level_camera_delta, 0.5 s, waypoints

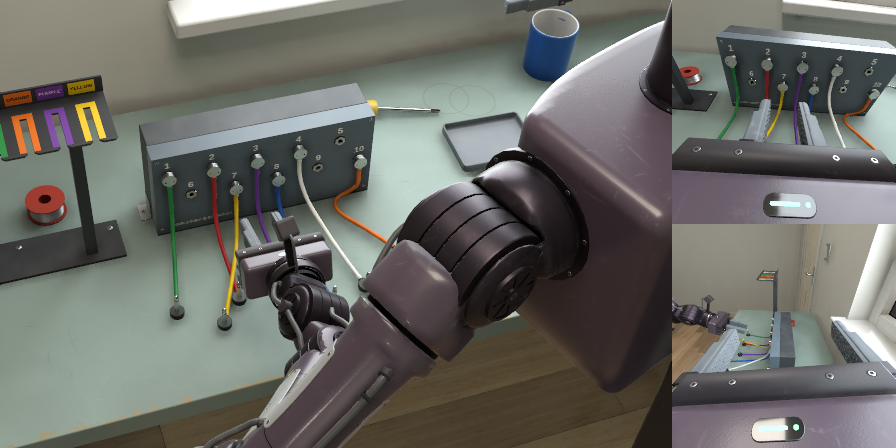R 261 865 1262, -94 7 -32, -33 -13 94, 110. L -37 1081 986, -33 26 91, 94 0 34, 31. Camera 1199, 4 74 68, 100 -5 0

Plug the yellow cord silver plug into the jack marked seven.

R500500500500500500500 L501497498500500500500
